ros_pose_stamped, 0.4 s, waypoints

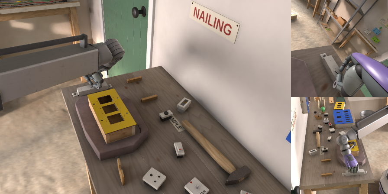R 660 432 17, 0 0 -100, -42 91 0, 0, tips 18 36 104, 19 60 104, 7 36 86, -9 31 78, -18 32 70. Base. Camera 481 -378 601, 37 70 -62, 90 -44 3
pose: {position: {x: 0.6604, y: 0.4317, z: 0.0171}, orientation: {x: -0.213, y: 0.977, z: 0.000, w: 0.001}}
gripper: {position: 0.0000}
thumb: {thumb_x: 0.0178, thumb_y: 0.0360, thumb_z: 0.1037}
index: {index_x: 0.0188, index_y: 0.0602, index_z: 0.1042}
middle: {middle_x: 0.0066, middle_y: 0.0360, middle_z: 0.0864}
ring: {ring_x: -0.0085, ring_y: 0.0312, ring_z: 0.0782}
little: {little_x: -0.0183, little_y: 0.0319, little_z: 0.0705}
base: {forward: 0.0000, left: 0.0000, turn_left: 0.000}

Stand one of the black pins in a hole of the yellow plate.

pose: {position: {x: 0.6601, y: 0.4314, z: 0.0117}, orientation: {x: -0.213, y: 0.977, z: 0.000, w: 0.001}}
thumb: {thumb_x: 0.0171, thumb_y: 0.0350, thumb_z: 0.1043}
index: {index_x: 0.0179, index_y: 0.0614, index_z: 0.1059}
middle: {middle_x: 0.0066, middle_y: 0.0361, middle_z: 0.0866}
ring: {ring_x: -0.0085, ring_y: 0.0311, ring_z: 0.0770}
little: {little_x: -0.0180, little_y: 0.0321, little_z: 0.0710}
